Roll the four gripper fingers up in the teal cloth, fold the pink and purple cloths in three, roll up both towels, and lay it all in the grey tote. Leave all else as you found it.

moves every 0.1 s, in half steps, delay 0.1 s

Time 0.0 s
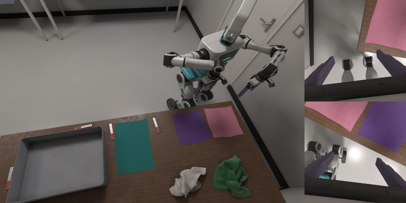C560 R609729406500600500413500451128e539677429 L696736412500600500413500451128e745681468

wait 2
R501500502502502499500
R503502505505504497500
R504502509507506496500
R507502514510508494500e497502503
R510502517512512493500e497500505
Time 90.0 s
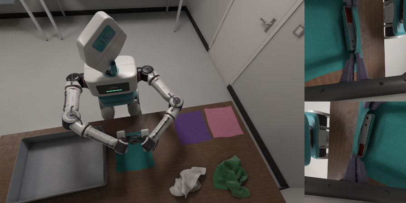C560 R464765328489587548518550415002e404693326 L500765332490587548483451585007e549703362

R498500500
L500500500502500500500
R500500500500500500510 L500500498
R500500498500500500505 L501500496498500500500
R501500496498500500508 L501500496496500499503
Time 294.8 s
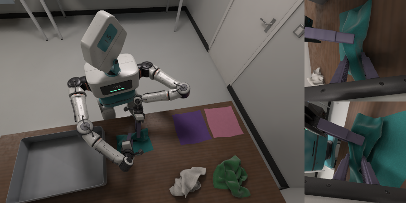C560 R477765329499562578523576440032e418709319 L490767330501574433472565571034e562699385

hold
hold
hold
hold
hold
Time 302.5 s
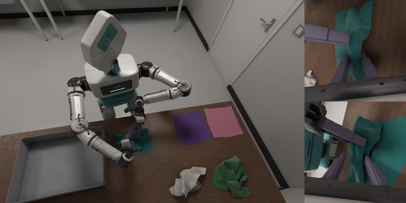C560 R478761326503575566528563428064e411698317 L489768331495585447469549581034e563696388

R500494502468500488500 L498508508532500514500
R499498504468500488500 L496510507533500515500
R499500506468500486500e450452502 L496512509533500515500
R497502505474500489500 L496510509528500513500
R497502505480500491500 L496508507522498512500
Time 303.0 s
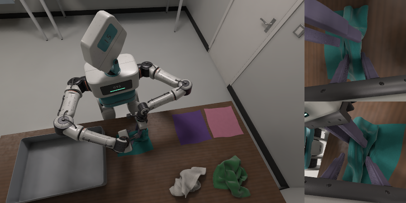C560 R478761327513590542534536413064e397686316 L489769333484595473465520592034e564696389

R499502504481500493500 L499508506520498509500
R499500504483500494500 L499508506519500507500
R499500506483500494500 L499508506519500507500
R497502503483500494500 L497508505520500509500
R497500503483500494500 L497510505522500510500
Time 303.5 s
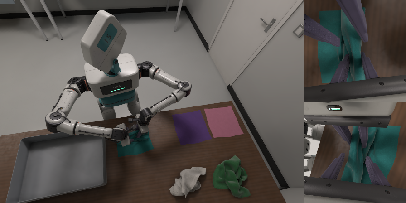C560 R477761329520595526536518408064e391680318 L488769333477597488463503593034e563697387

R499500504481500493500 L496512507522500510500
R499500504482500491500e486470513 L497514512524502510500e491510487
R497500503484500492500 L495514511526502511500
R497500503483500494500 L495516513527500509500
R499500504481500493500 L494518515527500509500
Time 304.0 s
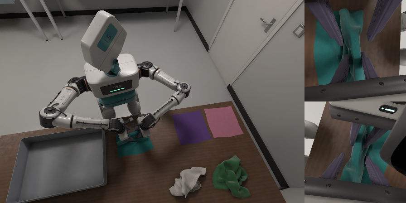C560 R477761330527596509536499407064e388673321 L488768334470595504464485592034e561699384

R499500504481500493500 L497518514524502510500
R500498502483500494500 L498512508521500507500
R497498503483500494500 L495498503518500509500
R497498505481500493497 L497494505520500509500
R499502506473500491500e515458524 L499494506526500511500
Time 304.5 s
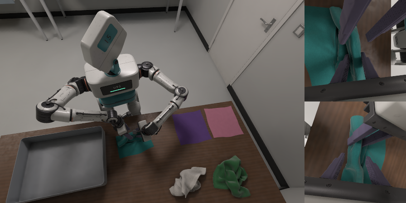C560 R476761331533594492535480409064e387665325 L487769336462590523466463587034e558704380

R499506504468500490500 L499494506532500512500
R498514500468500488500 L496494507534500513500
R499520496470500488494 L496494507532500512500
R502518492470500488500e538508497 L497496505530500512500
R506516491472500489500e540520489 L498496508528500511500
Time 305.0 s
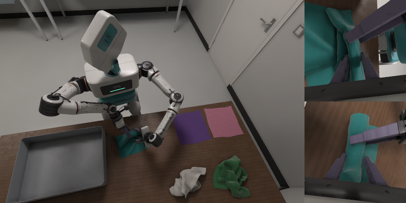C560 R476764331542584466532451419055e396660329 L487767337452574547472436572034e550710373

R508514485474500489500e539530485 L498498510526500511500
R506512485476500490500e537532485 L496500509524502510500
R504506491485500492500 L499502506515502506500
R503502497495500497497 L499504506
R500500498498500500497
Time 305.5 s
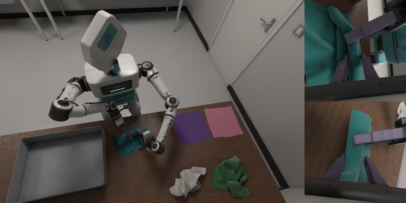C560 R477767329548574453528436428055e402666326 L486766338447562558477424561034e545714370

hold
hold
hold
hold
hold
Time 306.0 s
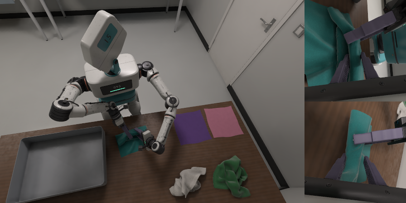C560 R477767329548574453528436429052e402666326 L486766338447562558477424560034e545714370

hold
hold
hold
hold
hold
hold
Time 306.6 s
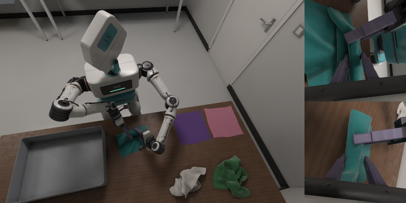C560 R477767329548574453528436429052e402666326 L486766338447562558477424560034e545714370

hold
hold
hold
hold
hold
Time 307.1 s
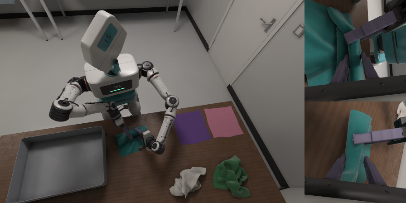C560 R477767329548574453528436429052e402666326 L486766338447562558477424560034e545714370

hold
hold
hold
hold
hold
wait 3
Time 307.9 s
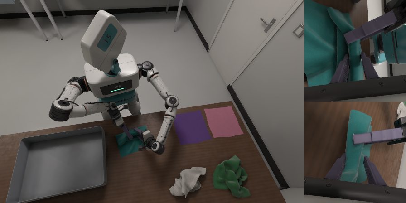C560 R477767329548574453528436429052e402666326 L486766338447562558477424560034e545714370

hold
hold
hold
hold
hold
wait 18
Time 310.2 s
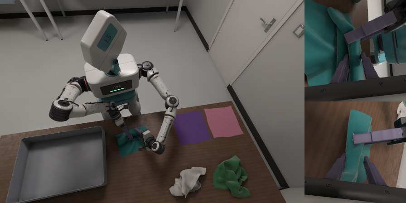C560 R477767329548574453528436429052e402666326 L486766338447562558477424560034e545714370

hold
R500500498500502500497 L500500498
R500500498500502500494 L503496495
R500500500500500500500 L503496495
L501496494
L501496496
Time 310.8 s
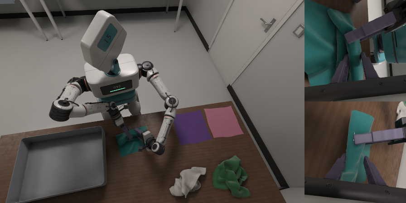C560 R477767329548574452528436429046e403666326 L487766337448562558477424560034e544714369

hold
hold
R500500500500500500493
hold
R502500500
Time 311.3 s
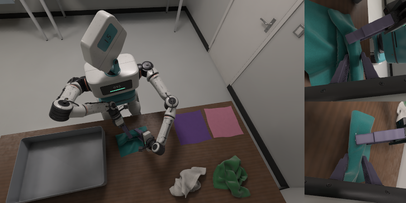C560 R477767329548574453528436429040e403666326 L487765337448562558477424560034e544714369

hold
R500500500500500500490
hold
hold
L498498501500500500495
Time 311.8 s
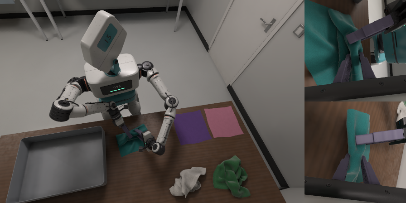C560 R477767329548574453528436429033e403666326 L487766337448562558476424560026e544714369

R500500498500500500490
R500500498500500500490
R503498497499502498490 L500500502
R503498497499502498490
R501498496500502500490
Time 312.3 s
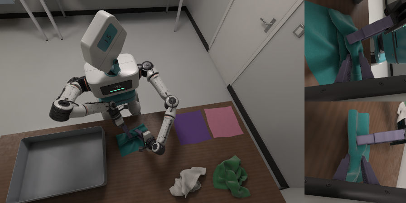C560 R477767329548574453528436429032e403666326 L487765336448563558476424560022e544713369

hold
hold
hold
hold
R500500500500500500500 L500500500500500500500
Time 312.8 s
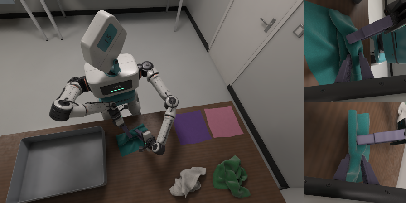C560 R477767329548574453529436429032e403666326 L487765336448563558476424560022e544713369

hold
hold
hold
hold
hold
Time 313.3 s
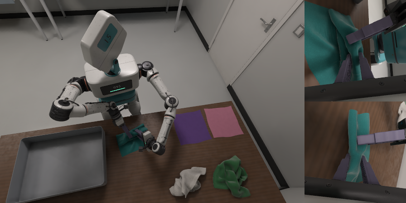C560 R477767329547574452529436429030e403666326 L487765337448562558476424560024e544713369

R501500502502498500490
hold
hold
R502496500501502496500 L501500496500498500507
L501494494500500500517
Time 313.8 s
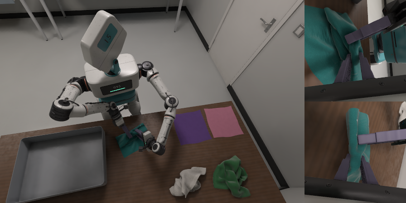C560 R477768329547575453530436429028e403666326 L487765336447562558477424560023e543713369

R500496500499502496500 L501492494
R500496498499502498490 L503492497502500499527
R500498498500502498500 L502490499
L502492500500498500518
L499488504
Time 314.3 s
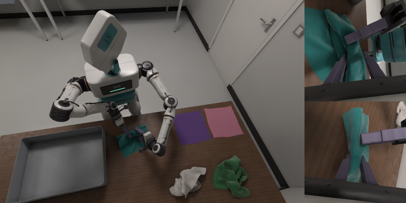C560 R477767329548574452527436428027e403666325 L488762336447562559477423560071e543712368

L498490508500500500521
L498488508
L500488508
L500492506
L500496502
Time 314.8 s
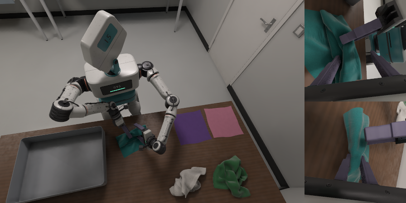C560 R477767329548574452527436428027e403666325 L488759338447562559477423560092e545711370

hold
R500498500
hold
hold
hold
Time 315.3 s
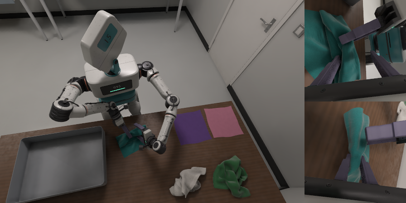C560 R477767329548573452527436428027e403666325 L488759338447562559477423560092e545711370

hold
hold
hold
hold
hold
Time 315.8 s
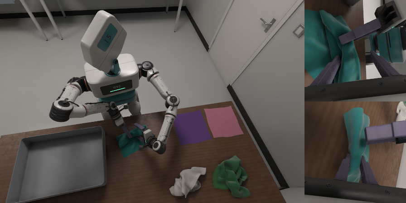C560 R477767329548574452527436428027e403666325 L488759338447561559477423560092e545711370

hold
hold
hold
R500494500504500501500 L512486495496498499494
R500490500508500502500 L525470490492496500488
R500488500508500502500 L530464489488496499500
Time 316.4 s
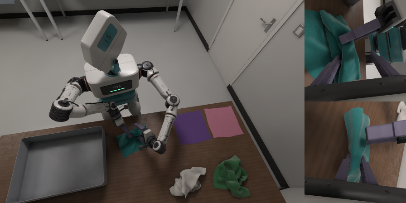C560 R477766329547575454528437427027e401665326 L489757337447563557476424561092e547709371

R500488502508500502500 L530470489488494499484
R498486501508500502500 L529474491487494501500
R500488500510500502500e486492507 L529478493487496501495e526478521
R500488498510500502500e484480513 L529484493487496501500
R500486500510500502500e485478517 L530490495485496500496
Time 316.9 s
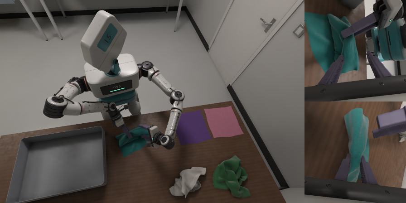C560 R477763329545580460530445422027e396660329 L497749334445569546473432569070e554704376

R500484500508500502500e483484512 L532496498485496502500
R500484500508500502500 L531500500483496502496
R500486500510500502500 L529504499483494502500
R500484498510500502500 L531502500481494501497
R500484498508500502500 L533502500481496501500
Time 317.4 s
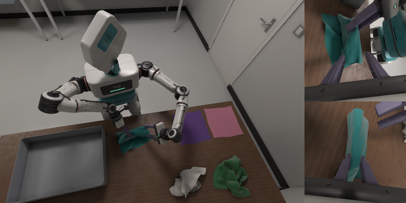C560 R477760329542585468532453418027e392656332 L506749334442574532470443577059e563703386

R500484500508500502500 L533502500479496501496
R500484498510502502500 L532504498479496503500
R500484498512502503500e488494505 L533506498479498503500
R503484497510500502500e489496503 L533506500477498502500
R502484499510500502500e488502499 L535506501475496502495
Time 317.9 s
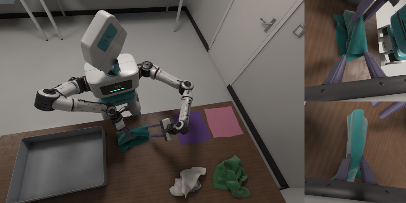C560 R477756328539589475533462414027e389654333 L515750333439578515469460586055e571705398

R502484499510500502500e487506495 L535508501474496504500
R500484498510500502500e487508495 L533508500476498504500
R500490500 L520504501485500502500
R500496500502500499500 L506502501
R500498500
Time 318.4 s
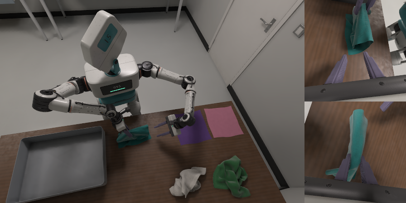C560 R478753328536591482534469411027e387656332 L522752333437578498468476592050e575707409

hold
L500500500
hold
hold
hold
hold
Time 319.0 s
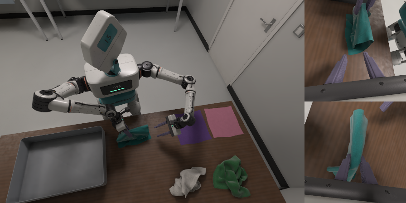C560 R477753328537591482534469411027e387656332 L522752333437578499468476592050e575707408

hold
hold
R500498500
hold
hold
hold
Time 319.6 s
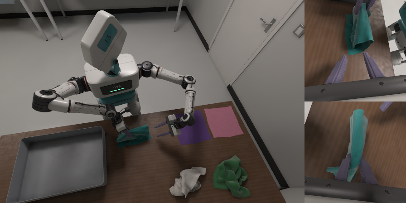C560 R478753328537591482534469411027e387656332 L522752333437578499468476592050e575707408

hold
hold
hold
hold
hold
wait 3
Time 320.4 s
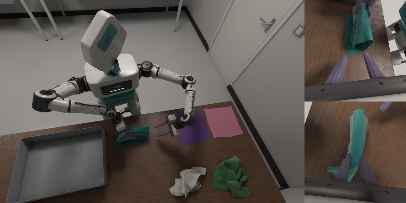C560 R478753328537591482534469411027e387656332 L522752333437578499468476592050e575707408

hold
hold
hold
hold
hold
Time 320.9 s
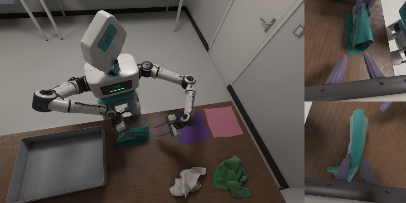C560 R478753328537591482534469411027e387656332 L522752333437578499468476592050e575707408

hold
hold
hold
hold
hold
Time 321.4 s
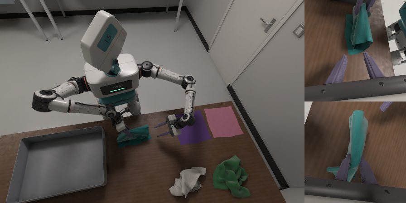C560 R478753328537591482534469411027e387656332 L522752333437578499468476592050e575707408

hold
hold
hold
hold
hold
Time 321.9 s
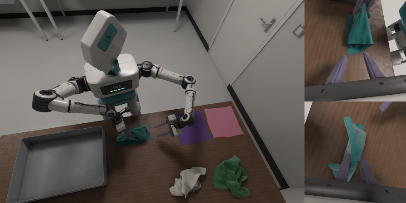C560 R478753328537591482534469411026e387656332 L522752333437578499468476592050e575707408

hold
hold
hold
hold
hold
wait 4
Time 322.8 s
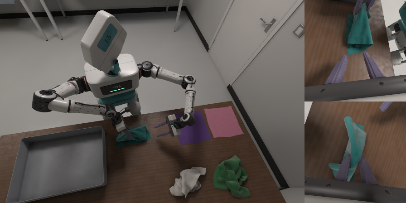C560 R478753328537591482534469411026e387656332 L522752333437578499468476592050e575707408

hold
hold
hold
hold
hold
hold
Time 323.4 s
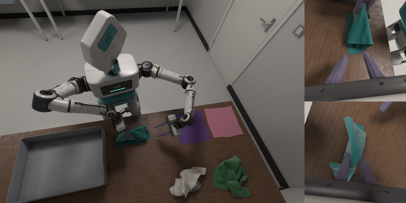C560 R478753328537591482534469411026e387656332 L522752333437578499468476592050e575707408

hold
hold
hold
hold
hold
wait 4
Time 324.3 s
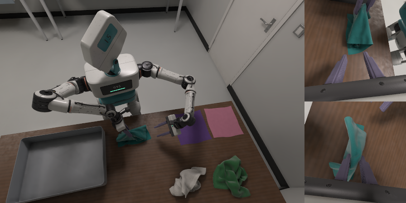C560 R478753328537591482534469411026e387656332 L522752333437578499468476592050e575707408

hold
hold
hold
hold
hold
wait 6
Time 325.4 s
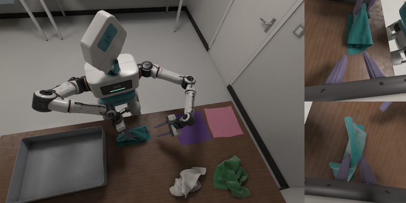C560 R478753328537591482534469411026e387656332 L522752333437578499468476592050e575707408

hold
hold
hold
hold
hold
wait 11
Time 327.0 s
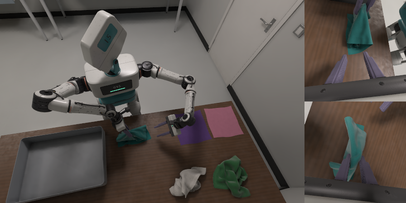C560 R478753328537591482534469411026e387656332 L522752333437578499468476592050e575707408

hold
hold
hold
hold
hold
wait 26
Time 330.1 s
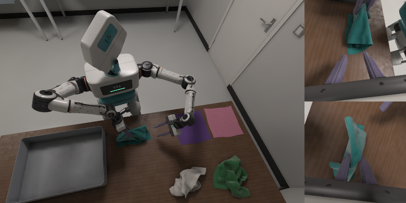C560 R478753328537591482534469411026e387656332 L522752333437578499468476592050e575707408

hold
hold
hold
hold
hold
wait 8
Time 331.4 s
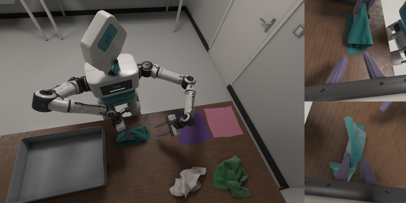C560 R478753328537591482534469411027e387656332 L522752333437578499468476592050e575707408

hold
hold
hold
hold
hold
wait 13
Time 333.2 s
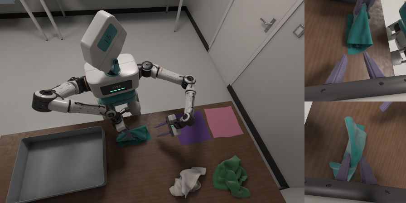C560 R478753328537591482534469411027e387656332 L522752333437578499468476592050e575707408

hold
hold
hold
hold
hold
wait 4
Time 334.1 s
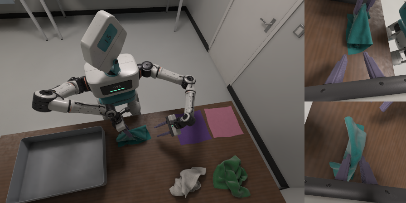C560 R478753328537591482534469411026e387656332 L522752333437578499468476592050e575707408

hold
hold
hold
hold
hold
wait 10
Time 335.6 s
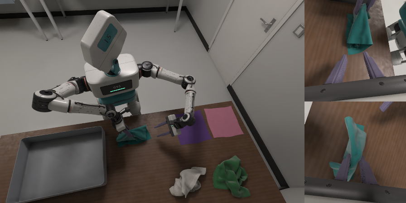C560 R478753328537591482534469411026e387656332 L522752333437578499468476592050e575707408

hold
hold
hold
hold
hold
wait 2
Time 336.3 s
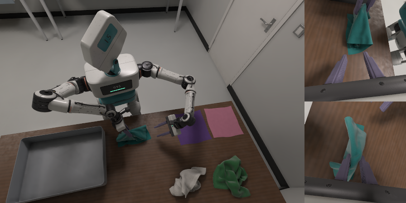C560 R478753328537591482534469411027e387656332 L522752333437578499468476592050e575707408

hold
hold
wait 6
R500498500500500500500
hold
hold
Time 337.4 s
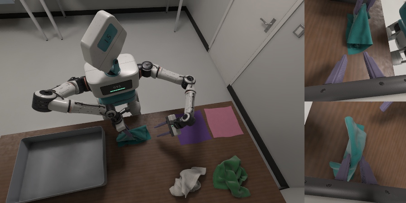C560 R477753328537591482534469411026e387656332 L522752333437578499468476592050e575707408

hold
hold
hold
hold
hold
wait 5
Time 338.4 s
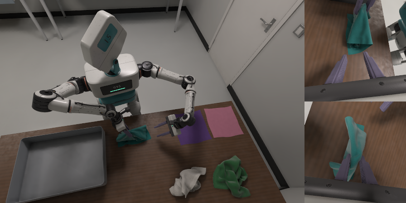C560 R478753328537591482534469411027e387656332 L522752333437578499468476592050e575707408

hold
hold
hold
hold
hold
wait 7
